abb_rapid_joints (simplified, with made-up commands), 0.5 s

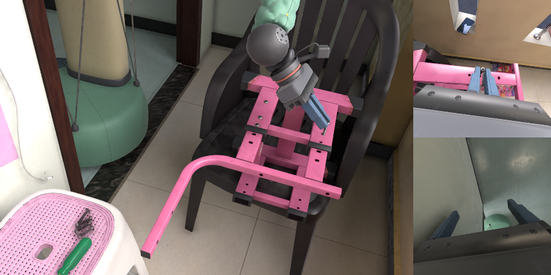R joints 71 11 -62 76 64 -107 56, 885 69 895, 0 0 -100, 0 -100 0, 110. L joints -45 68 30 99 23 -72 -85, 472 961 712, 11 73 -68, 99 -12 3, 10. Torso joints 582. Camera 1232 916 1277, -72 -21 -66, -32 95 5
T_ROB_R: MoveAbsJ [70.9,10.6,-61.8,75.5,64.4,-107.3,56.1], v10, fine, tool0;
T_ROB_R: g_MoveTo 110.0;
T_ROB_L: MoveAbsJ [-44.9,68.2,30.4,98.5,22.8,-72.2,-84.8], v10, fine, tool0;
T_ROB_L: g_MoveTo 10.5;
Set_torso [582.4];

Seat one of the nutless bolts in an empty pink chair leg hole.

T_ROB_L: MoveAbsJ [-43.5,69.4,27.3,97.2,23.4,-71.7,-83.7], v40, fine, tool0;
T_ROB_L: g_MoveTo 0.0;
